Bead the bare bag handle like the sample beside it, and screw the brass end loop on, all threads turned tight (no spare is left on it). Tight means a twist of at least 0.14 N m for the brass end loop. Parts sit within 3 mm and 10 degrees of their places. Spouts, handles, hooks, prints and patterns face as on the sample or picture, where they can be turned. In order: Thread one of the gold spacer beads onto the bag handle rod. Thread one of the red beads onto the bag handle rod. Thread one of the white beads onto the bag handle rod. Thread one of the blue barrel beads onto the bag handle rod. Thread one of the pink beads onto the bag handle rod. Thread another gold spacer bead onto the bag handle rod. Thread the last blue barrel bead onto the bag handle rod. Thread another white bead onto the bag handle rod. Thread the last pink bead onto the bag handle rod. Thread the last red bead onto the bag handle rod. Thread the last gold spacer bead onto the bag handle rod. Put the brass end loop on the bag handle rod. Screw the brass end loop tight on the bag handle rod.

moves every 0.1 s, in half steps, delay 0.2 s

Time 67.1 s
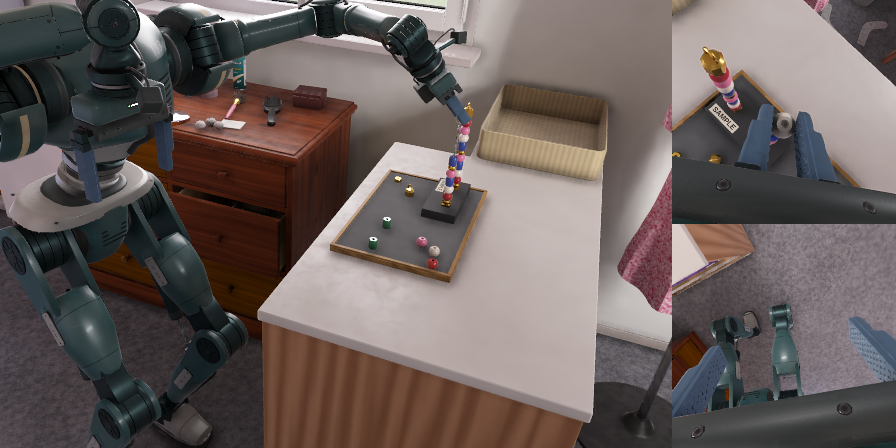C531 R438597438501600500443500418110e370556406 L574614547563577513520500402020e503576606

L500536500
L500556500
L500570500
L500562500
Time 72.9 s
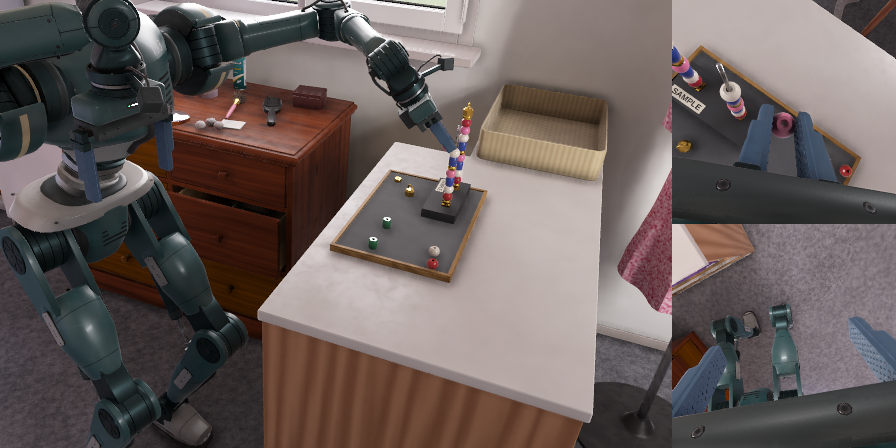C531 R438597438501600500443500418110e370555406 L568618536564577504507500400020e504576603

L526478551500486500500
L520494538500490500500
L511500520
hold
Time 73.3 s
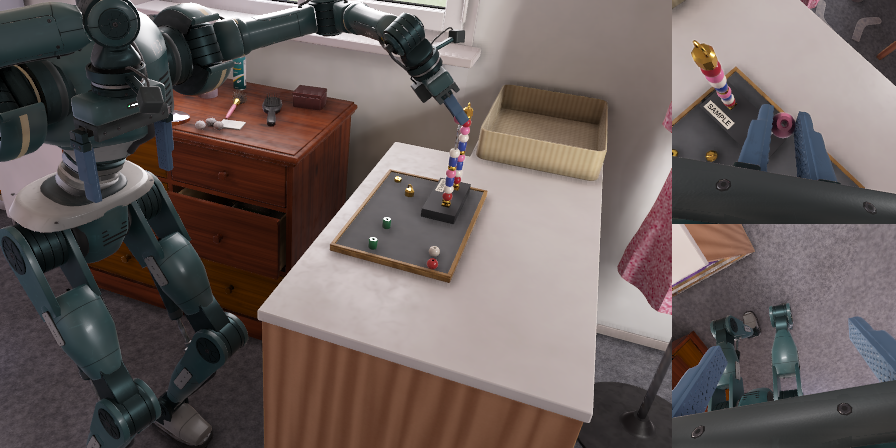C531 R438597438501600500443500418110e370555406 L573612546563577512519499402020e503575606

hold
hold
L500508500
L500514500
L500516500
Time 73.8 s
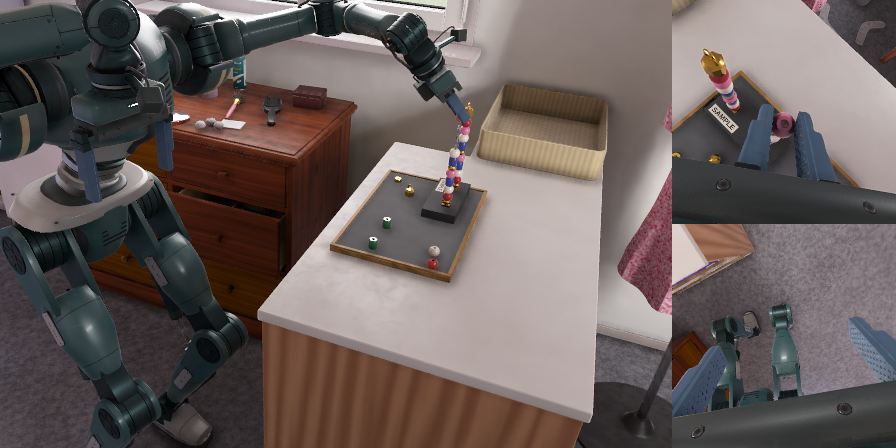C531 R438597438501600500443500418110e370555406 L574612547563577512519500402020e503575606

L500514500
L500518500
L500526500
L500540500e502504498
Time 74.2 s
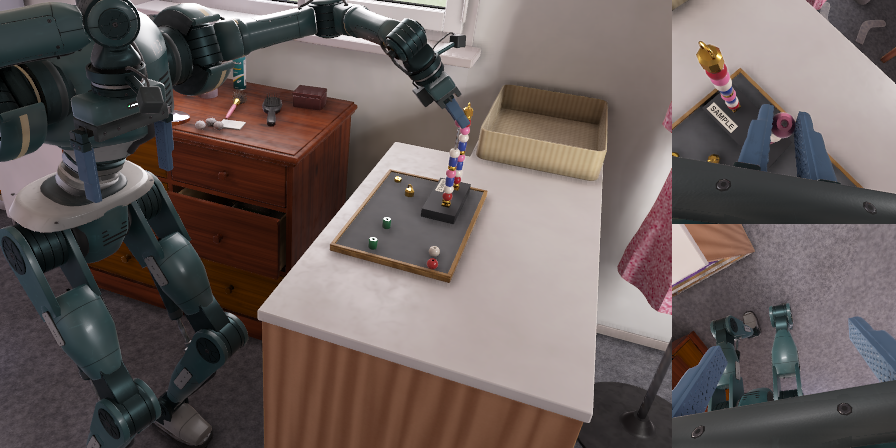C531 R438597438501600500443500418110e370555406 L574615547563577512519500402020e503576606

L500550500
L498546500
L498534500500500500513
L500516500
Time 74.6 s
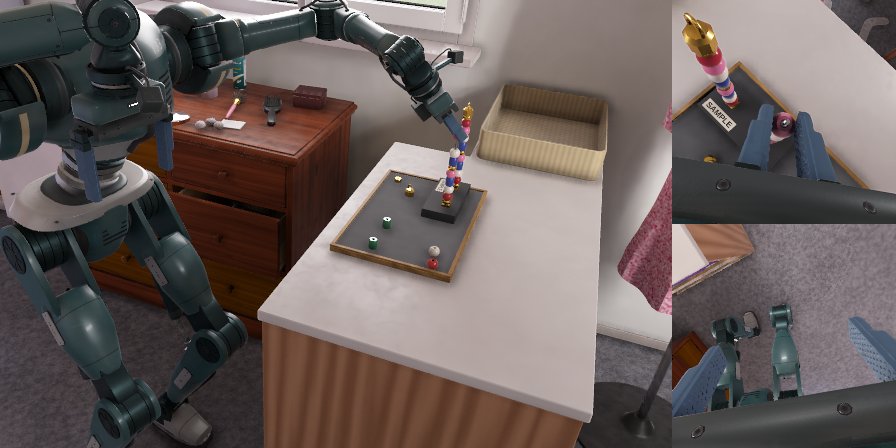C531 R438597438501600500443500418110e370555406 L574625547563577512519500402020e503578606

hold
hold
hold
L500500500
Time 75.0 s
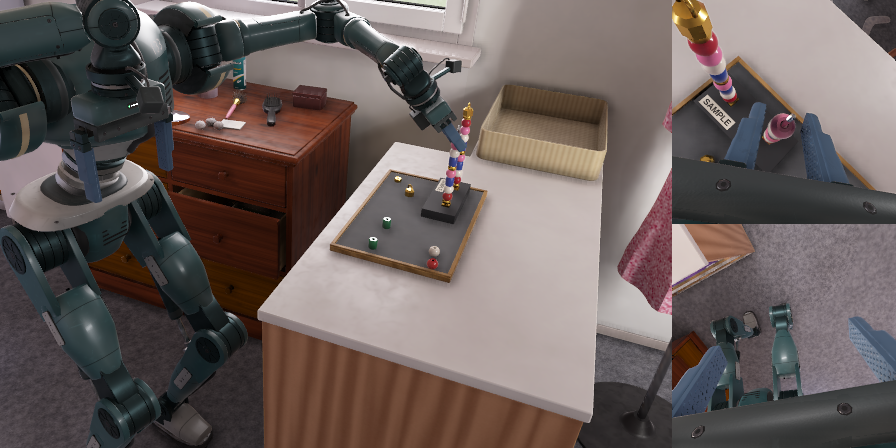C531 R438597438501600500443500418110e370555406 L574627547563577512519500402033e503579606

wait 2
L484498497
L469494493
L456494485500498500500
L451500476500494500495
L462514459500486500500
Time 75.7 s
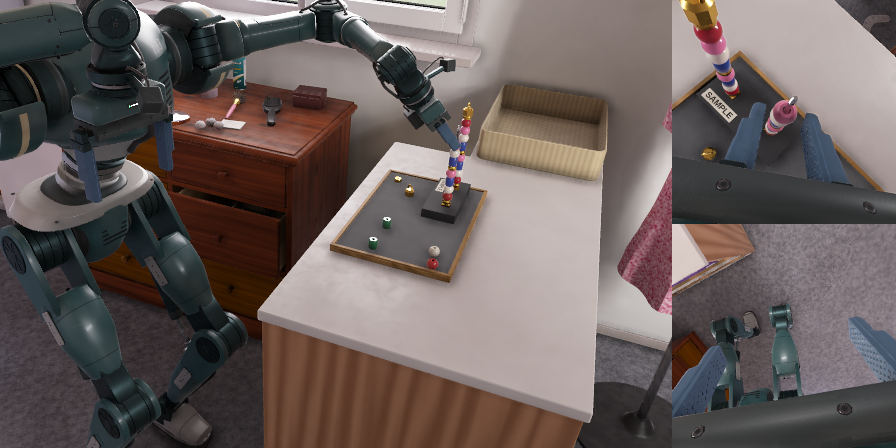C531 R438597438501600500443500418110e370555406 L568626546563577512520500402033e502579607

L478530446502478500500
L489544431502472500500
L490550421500468502500
L491552419500468502500
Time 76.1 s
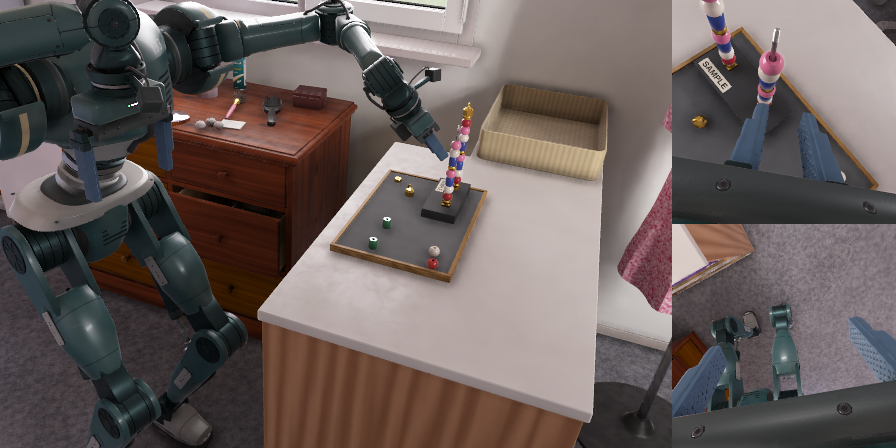C531 R438597438501600500443500418110e370555406 L562631535561576522534500406028e508578594

L491552418500468500500
L489554417500468500500
L489554417498468500500
L489552419498468500500
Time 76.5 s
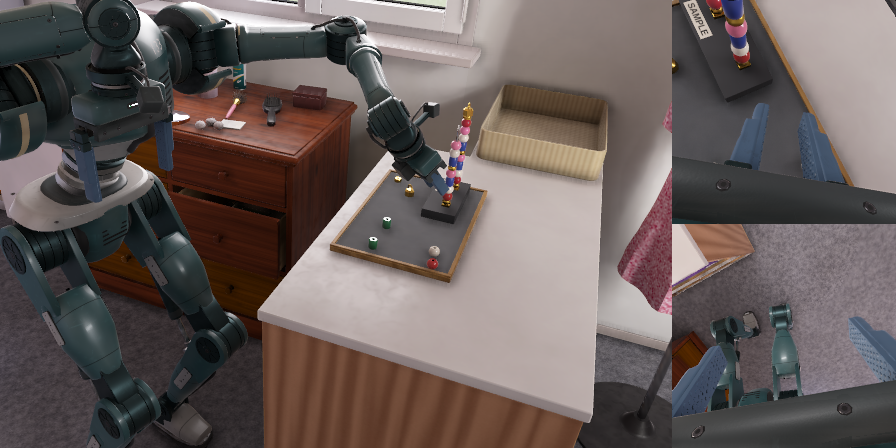C531 R438597438501600500443500418110e370555406 L561641520555576534553500415028e512582576

L491552419500468500500
L492548424500470500500
L491544430500474500500
L492532448500480500500
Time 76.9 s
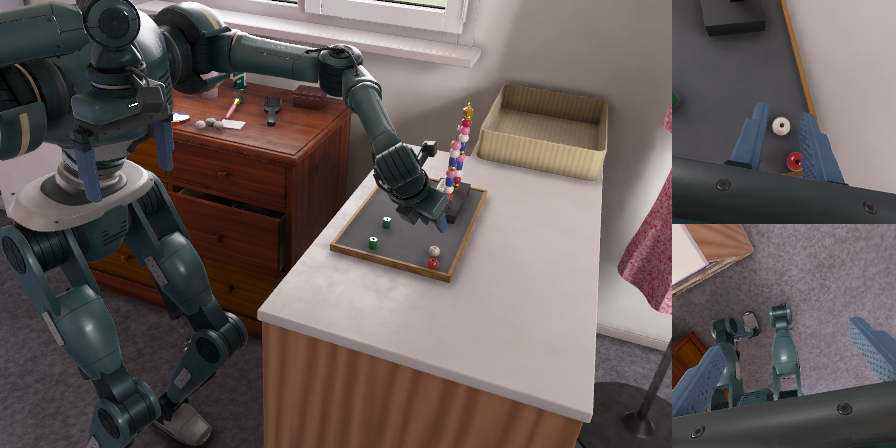C531 R438597438501600500443500418110e370555406 L558653501544576547573500432028e507592543

L495522467498488500500
L500510486498494500500
hold
hold
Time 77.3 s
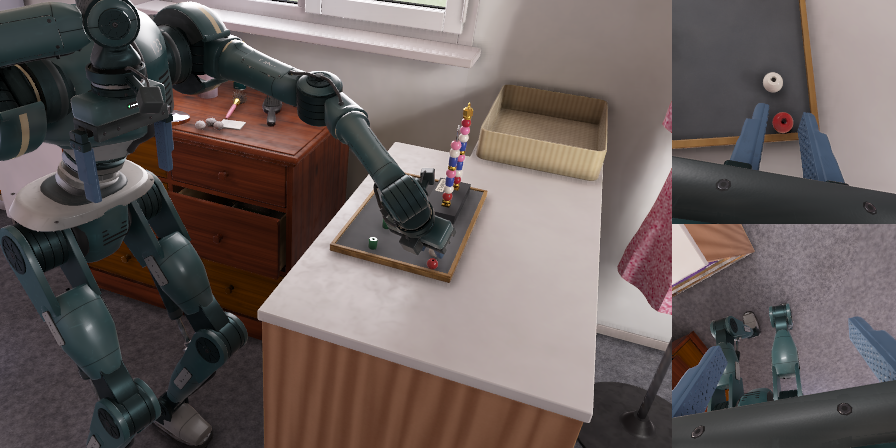C531 R438597438501600500443500418110e370555406 L557658493538577552580500440028e499598528

hold
L506508503
L511518508
L511528510
